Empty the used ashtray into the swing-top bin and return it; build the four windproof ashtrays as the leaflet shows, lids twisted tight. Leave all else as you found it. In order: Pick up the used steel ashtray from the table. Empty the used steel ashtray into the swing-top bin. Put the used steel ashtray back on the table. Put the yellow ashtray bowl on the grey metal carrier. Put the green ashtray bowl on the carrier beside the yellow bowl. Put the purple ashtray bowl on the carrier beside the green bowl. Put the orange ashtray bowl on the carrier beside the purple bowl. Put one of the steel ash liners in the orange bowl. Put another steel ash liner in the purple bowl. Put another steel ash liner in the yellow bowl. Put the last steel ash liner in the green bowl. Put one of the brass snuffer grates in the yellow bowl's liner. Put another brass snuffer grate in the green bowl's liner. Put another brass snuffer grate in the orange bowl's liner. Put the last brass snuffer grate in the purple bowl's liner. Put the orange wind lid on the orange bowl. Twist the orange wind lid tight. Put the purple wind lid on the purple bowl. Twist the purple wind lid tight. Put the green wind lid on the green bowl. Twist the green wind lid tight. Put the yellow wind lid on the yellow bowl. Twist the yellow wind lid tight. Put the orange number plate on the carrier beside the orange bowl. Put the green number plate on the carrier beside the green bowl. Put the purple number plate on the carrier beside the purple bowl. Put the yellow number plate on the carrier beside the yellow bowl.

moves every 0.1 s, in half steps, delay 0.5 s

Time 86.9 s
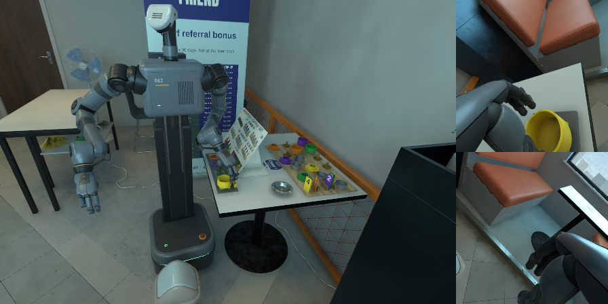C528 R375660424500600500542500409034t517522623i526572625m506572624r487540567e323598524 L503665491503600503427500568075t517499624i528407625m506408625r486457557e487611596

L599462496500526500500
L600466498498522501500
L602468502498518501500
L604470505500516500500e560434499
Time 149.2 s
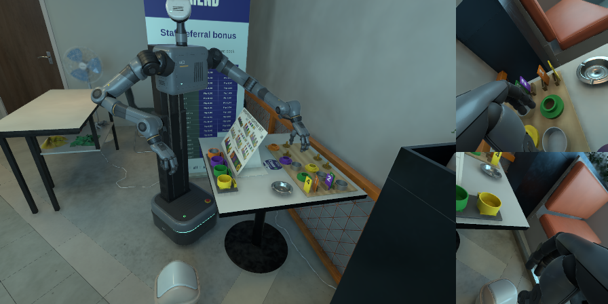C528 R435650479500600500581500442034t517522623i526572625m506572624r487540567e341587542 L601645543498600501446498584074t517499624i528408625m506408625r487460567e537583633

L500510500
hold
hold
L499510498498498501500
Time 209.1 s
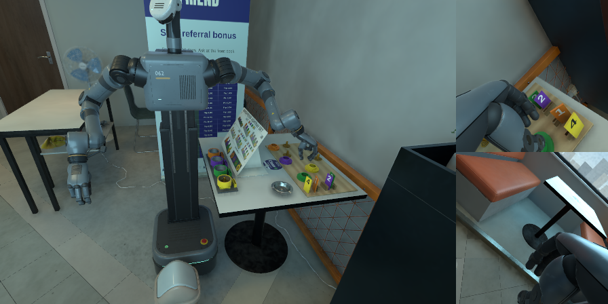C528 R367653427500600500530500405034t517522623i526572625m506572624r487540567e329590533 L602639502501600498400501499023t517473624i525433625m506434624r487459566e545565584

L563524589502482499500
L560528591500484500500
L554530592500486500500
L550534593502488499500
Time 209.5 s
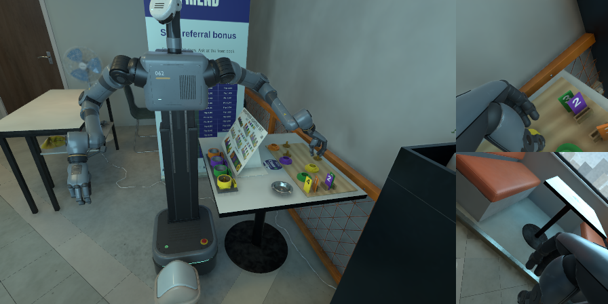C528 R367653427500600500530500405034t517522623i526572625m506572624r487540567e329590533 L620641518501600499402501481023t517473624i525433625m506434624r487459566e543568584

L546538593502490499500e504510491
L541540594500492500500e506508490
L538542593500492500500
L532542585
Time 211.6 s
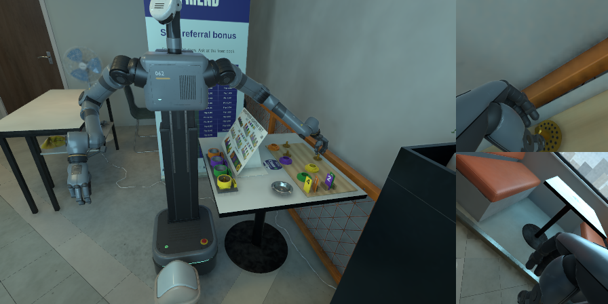C528 R367653427500600500530500405034t517522623i526572625m506572624r487540567e329590533 L649669574501600500409501459023t517473624i525433625m506434624r487459566e545581573

Lt500500499i500501499m500506499
Lt500500499
Lt501492497i500506498m500502498
Lt501487496i499508498m500502498r500500497
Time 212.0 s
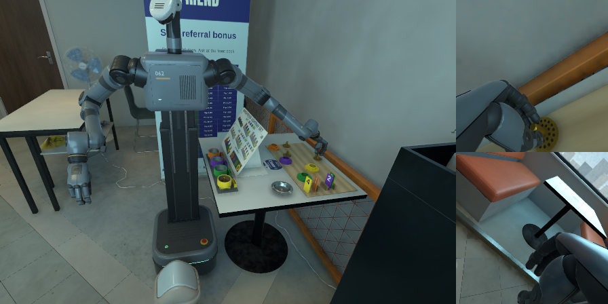C528 R367653427500600500530500405034t517522623i526572625m506572624r487540567e329590533 L649672574500600500409500459011t517467624i525439625m506439625r487459566e546583571

Lt501486497
L500496500t501488497m500503499r500500497
L500488500m500504499r500500497
L499476498t502489497i499508498r500500497
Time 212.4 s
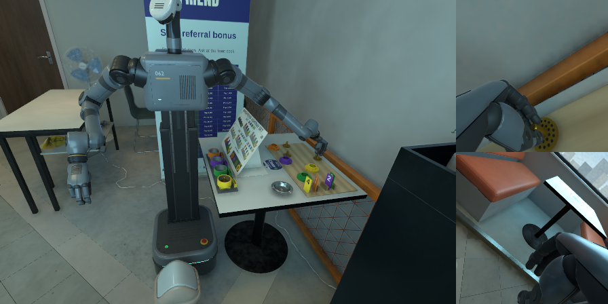C528 R367653427500600500530500405034t517522623i526572625m506572624r487540567e329590533 L649672574500600500409500459007t517467624i525441625m506445625r487459566e546583571

L495458491
L490444480r500500497
L480434461e487454545
L472432440e490452541
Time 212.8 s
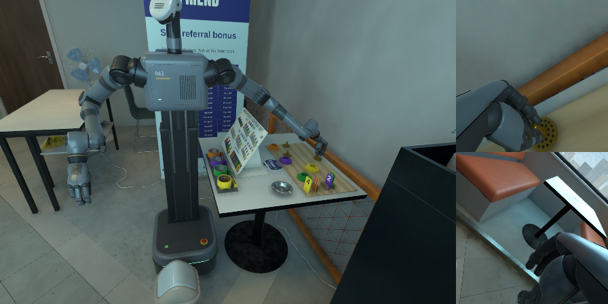C528 R367653427500600500530500405034t517522623i526572625m506572624r487540567e329590533 L649672574500600500409500459005t516464624i525442625m506444624r487459564e546583571

L464436426500500500500t503487496i499509497m500505497r500499498e488460533
L459442420t503485495m500506497e490468525
L455448417i499510496e493478517
L452456415501502502500r500499499e487508509
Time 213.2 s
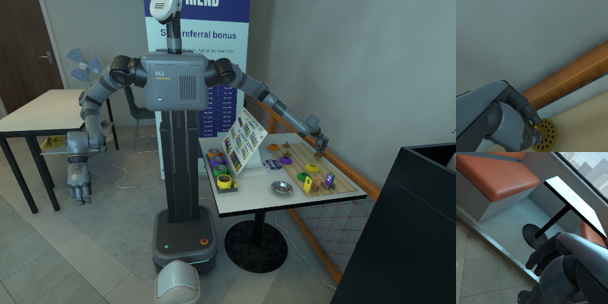C528 R367653427500600500530500405034t517522623i526572625m506572624r487540567e329590533 L648664572500600500409500458005t516464624i524442626m506444625r487459560e544578577

L449460414500504500500
L448466412498504501500r500499499
L445472414499506503500
L442476413501508502500
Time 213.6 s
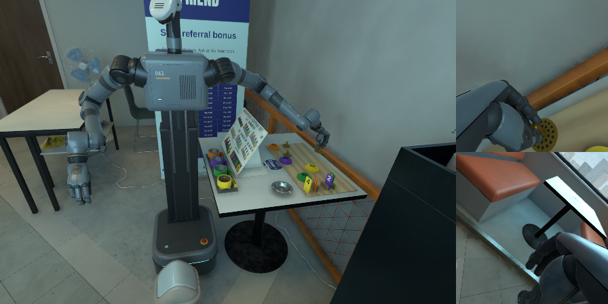C528 R367653427500600500530500405034t517522623i526572625m506572624r487540567e329590533 L640650557501600500409501458005t516464624i524442626m506445624r487459558e542569585

L440482414500508500500e511498490
L436486414500510500500e513500486
L433492417501512502500e513502486
L429498419499514503500t503487496i499509497m500504498e514506484
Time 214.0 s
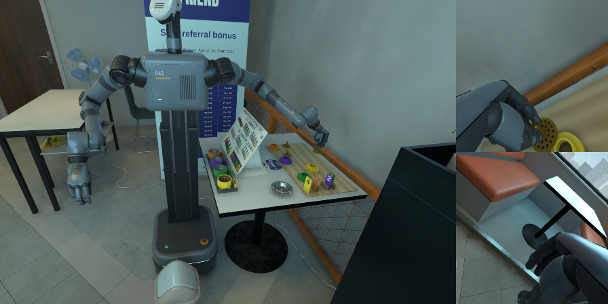C528 R367653427500600500530500405034t517522623i526572625m506572624r487540567e329590533 L630641538501600500408501460004t516464624i524442625m506445624r486458557e540570587

L427502423498516501500t502488496i499508497e511508483
L422506427500518500500t502489497m500503499e511508483
L419514434501522502500e511506483
L414518438499524503500e510508484
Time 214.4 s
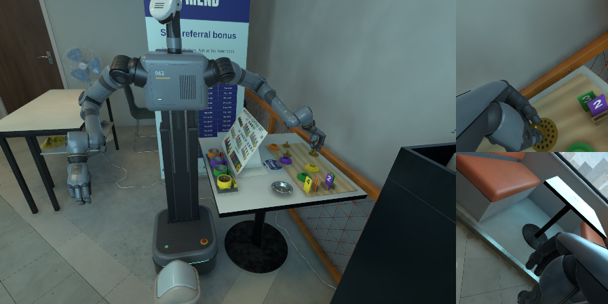C528 R367653427500600500530500405034t517522623i526572625m506572624r487540567e329589533 L616637520501600501406501466004t516464624i524442625m506445624r486457556e542570585

L412522446498526501500t503487496m500504498e507506487
L409526454500528500500t502489496m500503498e506506490
L405528463501532502500t503487496m500504498e504504494
L403530473499534503500t502486496i499510497
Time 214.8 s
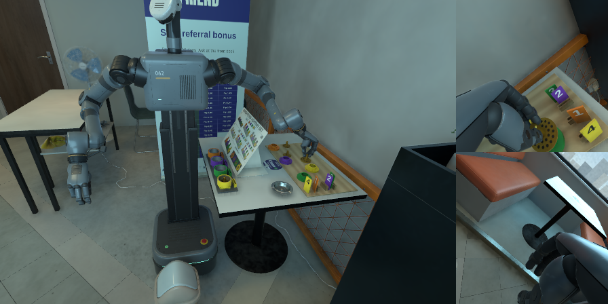C528 R367653427500600500530500405034t517522623i526572625m506572624r487540567e329589533 L600637503501600501403501478005t517464624i525442625m506445624r486457556e544571581

L404530484498536501500t503485495m500505498e498496505
L406528492500536500500e500492504
L408526500501536502500e498490510
L410524508499536503500i499511496e493490513
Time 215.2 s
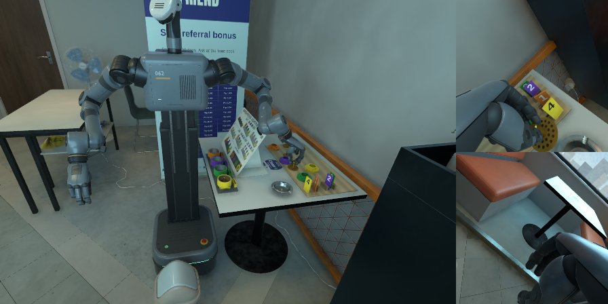C528 R367653427500600500530500405034t517522623i526572625m506572624r487540567e329590533 L581642491501600501400501497005t517464624i525442625m506445624r486457556e546573578

L413522515499536503500e493486517
L414520521501536502500e495484516
L416516525500536500500e501478511
L416514529498536501500e507470505
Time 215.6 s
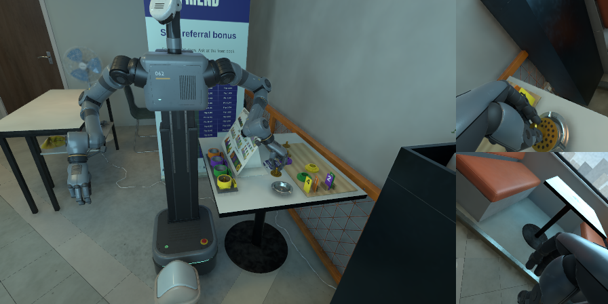C528 R367653427500600500530500405034t517522623i526572625m506572624r487540567e329590533 L560648487501600501403501523004t517464624i525441626m506444625r486457556e546573578

L417512536499536503500e504470507
L419508539501536502500e498476510
L418504542501536502500e496478513
L417502545501536502500e497478513
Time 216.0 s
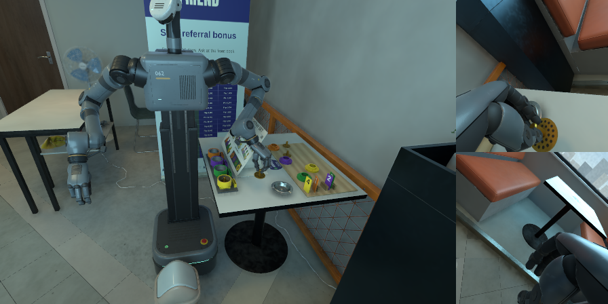C528 R367653427500600500530500405034t517522623i526572625m506572624r487540567e329590533 L541653490500600501413500549004t517464624i525441625m506445625r486457556e545570581

L419502548501536502500
L422502549500536500500
L428504548500534500500e509486495
L435508544501528502500e522496477
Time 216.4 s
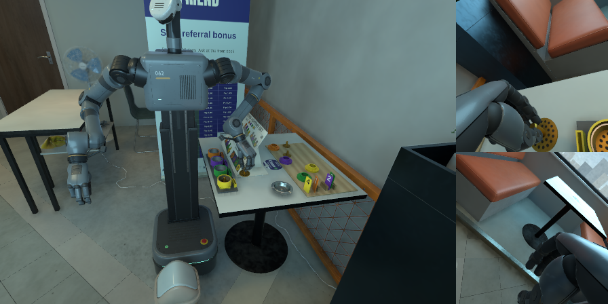C528 R367653427500600500530500405034t517522623i526572625m506572624r487540567e329590533 L522655497500600501429500570004t517464624i525441625m506445624r486457556e546565583

L456518532501520502500e515508481
L474526520501512502500
L488520511501506502500
hold
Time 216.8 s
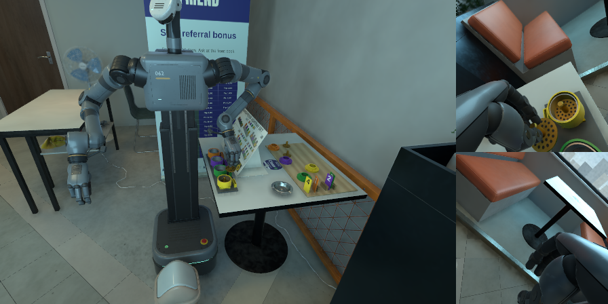C528 R367653427500600500530500405034t517522623i526572625m506572624r487540567e329590533 L505655508501600501451500587004t517464624i525441625m506445624r486457556e544561586

hold
hold
hold
hold
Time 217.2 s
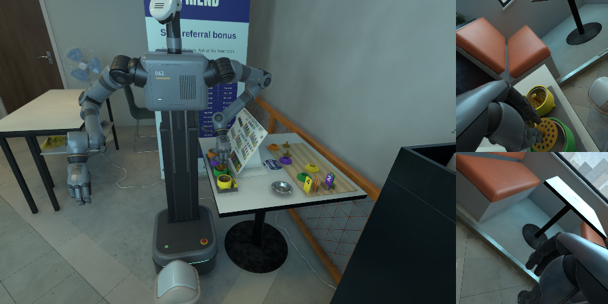C528 R367653427500600500530500405034t517522623i526572625m506572624r487540567e329590533 L494659515500600501465499594004t517464624i525441625m506445624r486457556e546563583

L502498499497500504500
L505498502494500510500
L507502501495500512500
L504508500
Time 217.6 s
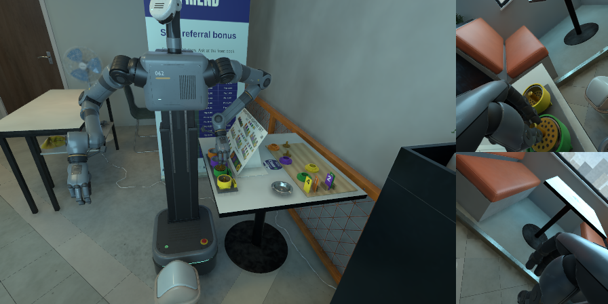C528 R367653427500600500530500405034t517522623i526572625m506572624r487540567e329590533 L493660516500600501466499594004t517464624i525441625m506445624r486457556e546563583

L500510500
L498508501
L500510500
L500510500
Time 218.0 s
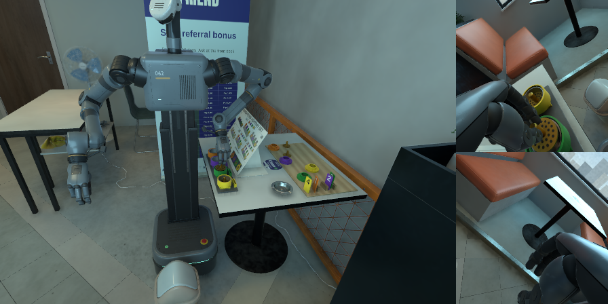C528 R367653427500600500530500405034t517522623i526572625m506572624r487540567e329590533 L494659516498600500466500594004t517464624i525441625m506445624r486457556e547561582

L500510500t502486495m500504498
L500510500
L500510500
L500510500
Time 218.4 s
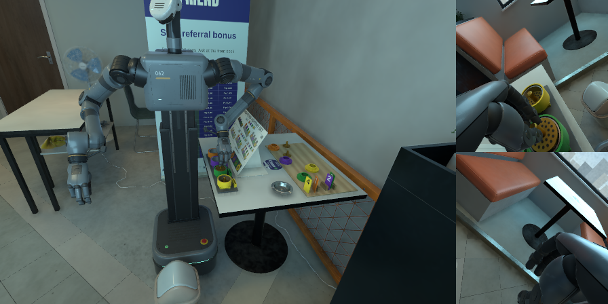C528 R367653427500600500530500405034t517522623i526572625m506572624r487540567e329590533 L494661516493600498466500594004t517464624i525442625m506445624r486457556e547561582

L500510500
L500510500
L500510500
L500510500t502488497m500503499
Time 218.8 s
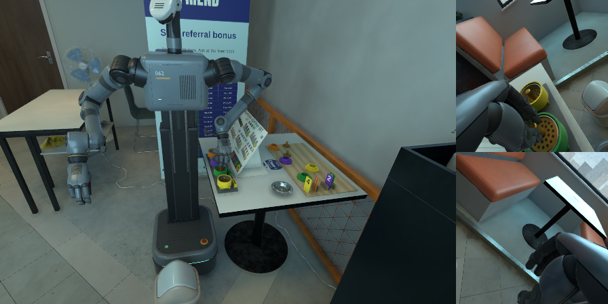C528 R367653427500600500530500405034t517522623i526572625m506572624r487540567e329590533 L494663516493600498466500594004t517464624i525442625m506445624r486457556e547563582

L500508500t502490497i499509497m500502499
hold
L500500500t502487496
Li499509497m500503499
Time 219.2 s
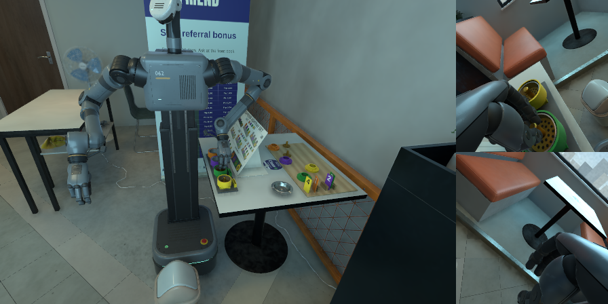C528 R367653427500600500530500405034t517522623i526572625m506572624r487540567e329590533 L494666516494600498466500594004t517464624i524442625m506445624r486457556e546564583

hold
hold
hold
hold
L500500500t502489497i499508497m500502499
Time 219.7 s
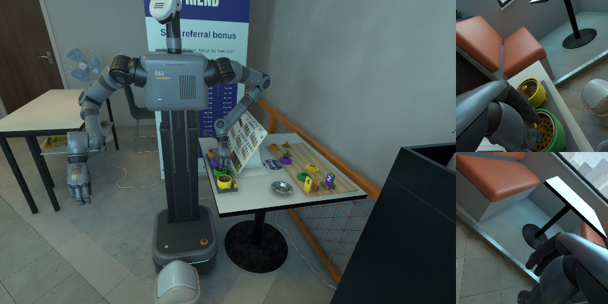C528 R367653427500600500530500405034t517522623i526572625m506572624r487540567e329590533 L494667516494600498466500594005t517464624i524442625m506444624r486457556e545565583

L500498500t501496499i500503499m500501500
Lt500501500i500499500m500499500
L500494500t500501500i500499500m500499500
L500480500t500502500i500498500m500498500
L504466498t500499500i500501500m500500499
L518460491500496500500t500502500i500498500m500497500
L535462480499490498500t500507499i501493499m500492500r500501503
L556474460499484498500m500491500r500502506
L573486440501476497500r500503507
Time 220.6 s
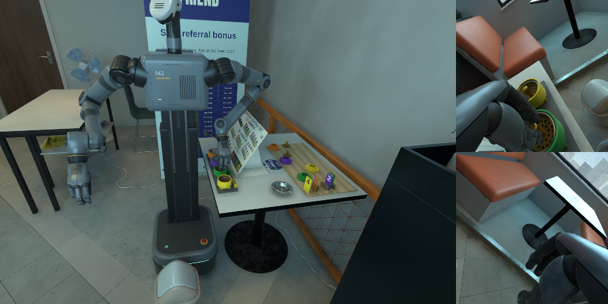C528 R367653427500600500530500405034t517522623i526572625m506572624r487540567e329590533 L494667516494600498466500594008t517466624i525440626m506444625r486457556e545565583

L577492427501470497500t500502500i500498500m500497500r500501506e518510473
L576492421502468499500r500500505
L573488418501466497500i500501500
L570484417501466497500r500500502
